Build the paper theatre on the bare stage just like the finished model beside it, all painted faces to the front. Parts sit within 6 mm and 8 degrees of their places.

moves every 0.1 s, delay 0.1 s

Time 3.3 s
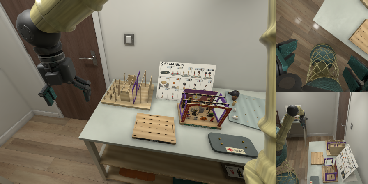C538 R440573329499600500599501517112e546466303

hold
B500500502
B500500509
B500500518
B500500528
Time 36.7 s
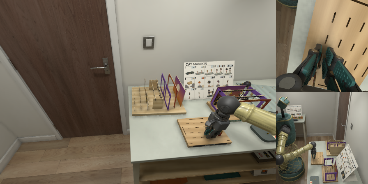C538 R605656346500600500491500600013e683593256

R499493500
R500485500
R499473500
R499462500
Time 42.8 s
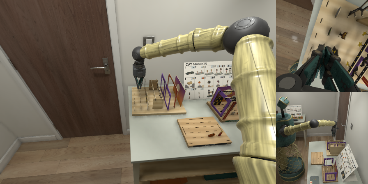C538 R507623422500600501598500518003e595523348

R540494463499479499500e548496477
R541500463499479500500e548501477
R541503464499479500500e547504476
R541504463499478499500e547507474
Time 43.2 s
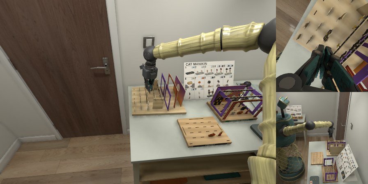C538 R524620407499600501588500547003e617523337

R540504463499478499500e546510473
R540507463499478499500e546512472
R540511464499479500500e544515471
R539514464499479500500e542518470
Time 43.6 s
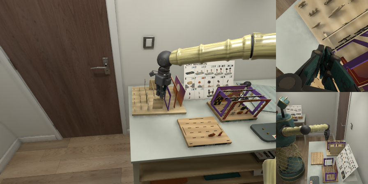C538 R541623391500600501569499573003e637528324

R539515465499479499500e542521468
R540514465499479499500e541523466
R540514464499479499500e541526463
R539514464499479499500e541530460
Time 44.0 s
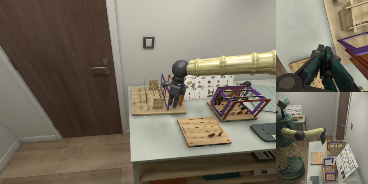C538 R558629376500600501543500590003e655538309

R539515464499479500500
R539515464499479500500
R539514464499479499500
R537514466500482499500
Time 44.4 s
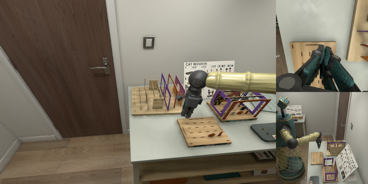C538 R575635361499600500514500599003e672554289

R535514467500485499500
R532521470499489499500
R527527475499493499500
R517528485499496499500
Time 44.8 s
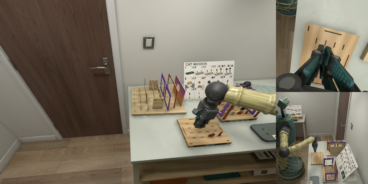C538 R590644347499600501493499600003e681577269

R507523493
R501515498
R499508499
hold
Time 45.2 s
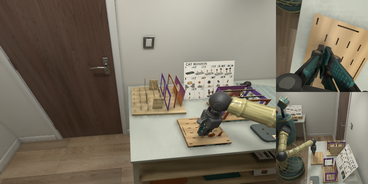C538 R592651345500600500491500600003e682580266

R500500500
hold
hold
hold
